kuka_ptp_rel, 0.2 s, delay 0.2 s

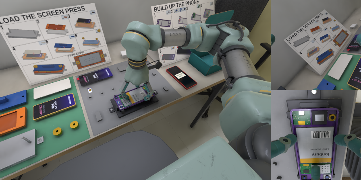R joints 88 47 -84 124 -127 116 69, 407 -201 855, -1 0 -100, -85 52 1, 72, tips 0 -45 147, 38 22 147, -38 22 147. L joints 22 83 -20 126 -75 11 -115, 503 277 1046, 75 -66 -6, -66 -75 -1, 142, tips 0 82 147, 71 -41 147, -71 -41 147. Torso joints 251. Base. Head -27 49. Camera 94 -34 1283, 58 -30 -76, -45 -89 0

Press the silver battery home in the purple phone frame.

R: PTP_REL {A1 -0.43, A2 1.17, A3 2.16, A4 1.52, A5 -1.13, A6 -2.51, A7 1.50}
R: GRIP(73.4)
R: SET_middle({middle_x -1.0, middle_y 0.9, middle_z 0.0})
L: PTP_REL {A1 0.12, A2 -0.01, A3 -0.11, A4 0.01, A5 -0.14, A6 0.01, A7 0.14}
